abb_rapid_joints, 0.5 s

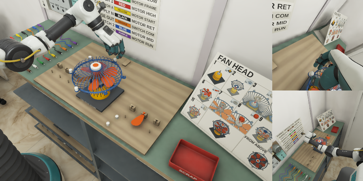R joints 53 6 49 -32 -91 72, 615 -395 177, 0 0 -100, 17 -99 0, 25, tips 15 26 124, 24 67 125, 6 67 125, -10 40 66, -21 39 60. Torso joints 450. Base. Camera 18 -861 731, 60 35 -72, 52 -85 1
MoveAbsJ [52.6,6.4,49.1,-31.8,-91.1,72.1], vmax, fine, tool0;
g_MoveTo 25.5;
Set_thumb [14.8,26.4,124.0];
Set_index [24.2,67.0,125.4];
Set_middle [5.8,66.8,125.3];
Set_ring [-9.8,40.2,66.0];
Set_little [-21.5,39.3,59.6];
Set_torso [449.7];
Set_base [0.0,0.0,0.0];

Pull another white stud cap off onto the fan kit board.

MoveAbsJ [51.9,6.4,47.8,-31.7,-89.4,73.1], vmax, fine, tool0;
g_MoveTo 20.9;
Set_thumb [15.8,31.4,123.0];
Set_index [23.2,64.0,124.3];
Set_middle [5.8,63.8,124.3];
Set_ring [-9.9,40.0,65.3];
Set_little [-21.4,39.3,59.0];
Set_base [0.0,0.1,0.0];
